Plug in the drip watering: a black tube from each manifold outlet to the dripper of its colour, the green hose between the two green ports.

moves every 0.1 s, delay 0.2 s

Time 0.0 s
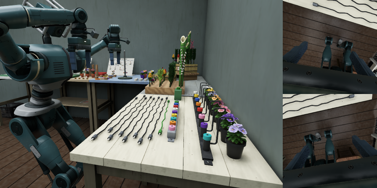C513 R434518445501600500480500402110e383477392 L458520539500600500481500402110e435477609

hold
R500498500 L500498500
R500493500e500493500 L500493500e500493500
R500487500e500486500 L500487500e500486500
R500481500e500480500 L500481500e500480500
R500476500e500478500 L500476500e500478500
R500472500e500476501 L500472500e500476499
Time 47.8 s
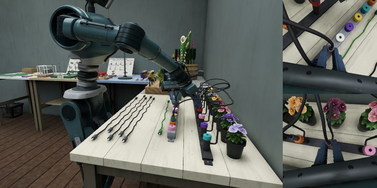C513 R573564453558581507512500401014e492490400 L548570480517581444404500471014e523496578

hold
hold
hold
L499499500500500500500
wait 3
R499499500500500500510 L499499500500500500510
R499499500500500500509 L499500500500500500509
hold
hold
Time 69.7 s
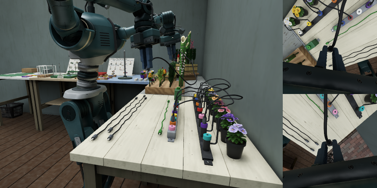C513 R509515413514599491570484430014e446459366 L548509494523597509417524450014e525450563

R518497496515508487500 L518495433480488492500e504505463
R518498496515508488500 L518497433481489493500e502506461
R518500496514508489500 L518500433483490493500e500509456
R518504497513507489500 L518504434484490493500e497510455
R518513496512506490500 L517515437485491494500
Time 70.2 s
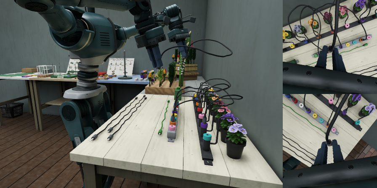C513 R518514411534593512557490418014e437464363 L557506462535593484431514429014e527452547

R517524496510506492500 L516527444486492494500
R515537497508505493500 L514543456488493495500
R512548498507504494500 L511555470491494495500
R509557498504502496500 L508563483494497497500e498535483
R507559498 L505565493e498534489
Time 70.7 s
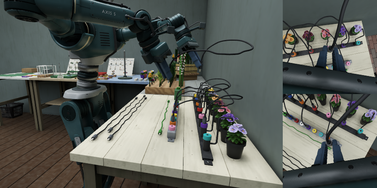C513 R527526409550583525546498411014e433471362 L565519433547583469444501417014e525463524

R505559499e520512502 L504566499500500499500e496536491
R504555499e522511505 L503562501e495537490
R503545499 L501550500e493529492
R503533499 L501537500500500500500
R501518499 L500520501
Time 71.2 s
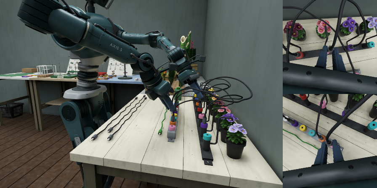C513 R531556408552581526546500411014e441478363 L567552430549581467445499416014e523482517

L500507501
hold
R500499500
hold
hold
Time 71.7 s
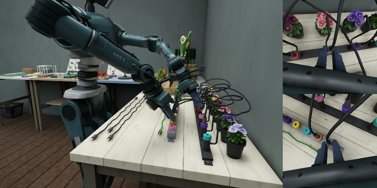C513 R531563408552581526546499411014e445480364 L567559430549581467445499416014e521488515

hold
hold
hold
hold
hold
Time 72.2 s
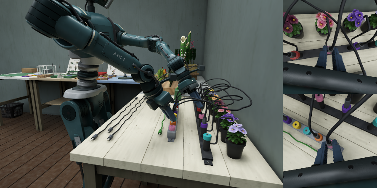C513 R531563408552581526546499411014e445480364 L567559430549581467445499416014e521488515

hold
hold
hold
hold
hold
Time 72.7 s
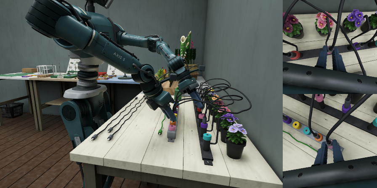C513 R531563408552581526546499411014e445480364 L567559430549581467445499416014e521488515

hold
R500503501501501500500 L501504500
R501507501 L502507500
R501508501 L501509500
R500508500 L501508500
R499507500 L500507500
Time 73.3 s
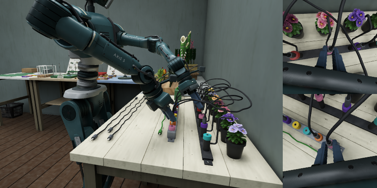C513 R531564408552581526545500411014e445481364 L568560430549581467445499416014e521489515

R499506500 L500506500
hold
R499503500
hold
hold
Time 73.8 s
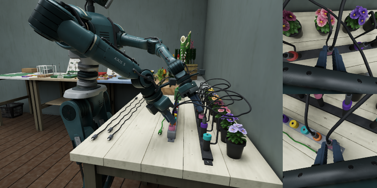C513 R532567408553581526545500411014e446482365 L568563430549581467445499416014e520491514

R499505499500500502500 L500506501
R498508499 L500509501
R498510498500500503500 L500512501501499502500
R497513497 L500515501
R496515497500500504500 L500516502502500503500
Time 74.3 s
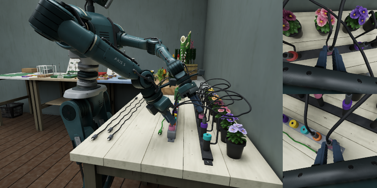C513 R532567408553581527545500411014e446482365 L568564430550580467445499416014e520491514

R496517496 L500519502
R495519496499501506500 L500522502503500504500
R495521496 L500523502
R495521495 L500523502
hold
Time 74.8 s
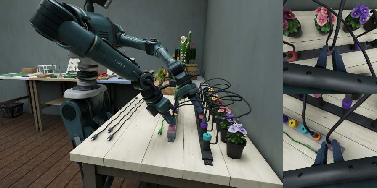C513 R532568408553581527544501410014e447483365 L568565430549581466445499417014e519493513

hold
L499519503
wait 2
R496513496499500504500 L499514502503499503500
R497508497499500503500 L499509501502499502500
R499503498499500501500 L500503500501500501500
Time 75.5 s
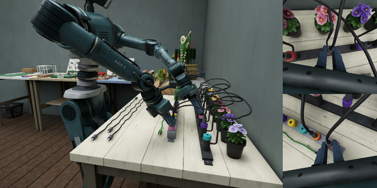C513 R532569408552581528545501411014e448483365 L568566430549580466445499417014e519494513

R501499500499500500500 L500498499500500500500e502494502
R501498500 L500497499
R501498500500500500500
hold
hold
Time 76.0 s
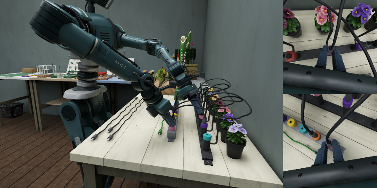C513 R532569408552581527545501411014e446484365 L568566430549581467445499416014e520492514

R500500500500500500500 L500499500500500500500
hold
hold
hold
L500500500
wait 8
R500500500500500500510 L500500500500500500510
R500500500500500500509 L500500500500500500509
hold
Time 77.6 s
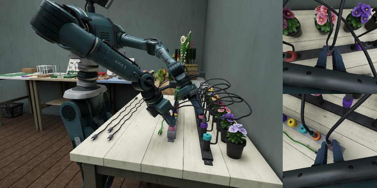C513 R532569408552581527545501411014e447484365 L568566430549581467445500416014e520492513

hold
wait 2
R498496499 L497494502
R493485496500500499500 L490479507499500500500
R486474493498499501500 L481466516500501500500
R480467492492496506500 L473463529504503501500e519464534
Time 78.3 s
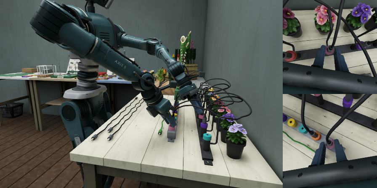C513 R531569408552581527545501411023e446483365 L567565430549581467445500416023e520492514

R476468493487493510500e484483496 L468470541510506503500e516463535
R473476497484491513500e494489499 L466483554516509506500e512467536
R471486501483490514500e503488501 L467495559520512508500e508475534
R470495504482490515500e513489502 L469504562524514510500e505481529
R473500505482490515500 L471507559526515511500e502484519
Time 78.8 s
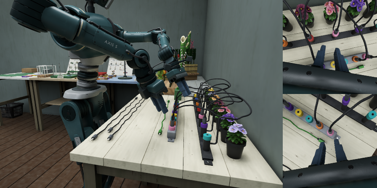C513 R519553405537592515555491417023e437476362 L552549450542588476437509423023e529472535

R474504507482490515500 L473508557527516511500e501489514
R475505507482490515500 L474508556527516510500e500490508
R476506508482490515500 L474509554526516510500
R477506507482490514500 L475509552526515511500
R476506507482490514500 L476508552527516511500
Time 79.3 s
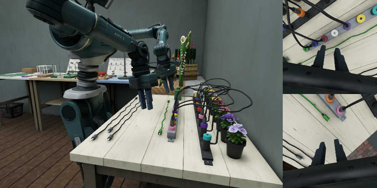C513 R506554408514599490570483431023e447472365 L538552477524597506418524448023e530467541

R476506507482491514500 L476508552527516510500
R476506508482491514500 L475508552526515510500e499501492
R475506508482490515500 L474508554526515510500
R475506508483490515500e540509530 L474508556526515510500
R474507508483491514500e538513532 L472510558525515510500
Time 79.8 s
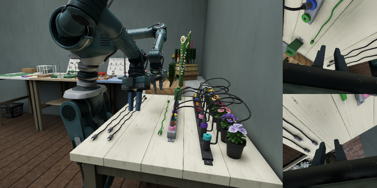C513 R492557412492589455587484453023e473473377 L524556507514586549403521489023e530467540

R471510508483491514500e535520535 L472511560523514509500
R471515505483491514500e531526537 L474514559520511507500
R475522500484491513500e523533534 L478520555515508505500e503526506
R481528496487493510500 L483526546509505504500e502534518
R489528493 L493530530504502502500e500538523
